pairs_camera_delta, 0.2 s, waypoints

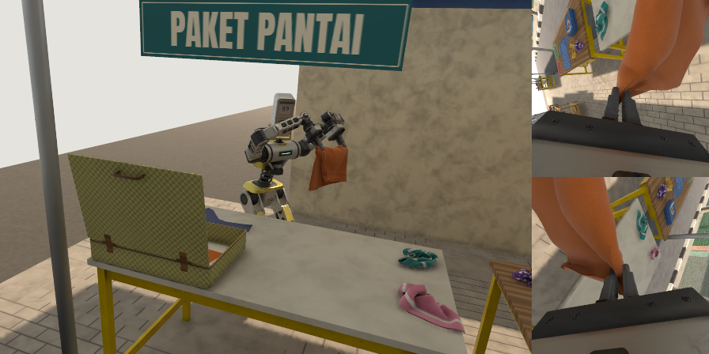R 305 -155 2064, 41 86 -31, 50 -50 -71, 9. L 454 -182 2186, 42 85 -31, -50 50 71, 7. Base. Camera 808, 6 -96 -28

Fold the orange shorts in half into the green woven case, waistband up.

R: position x=+1 y=+1 z=-1 grip=-4 | L: position x=+1 y=+1 z=-1 rotation rx=+0.1 ry=-0.2 rz=-0.1 grip=-1 | base forward=+1 left=+0 turn_left=-0.7
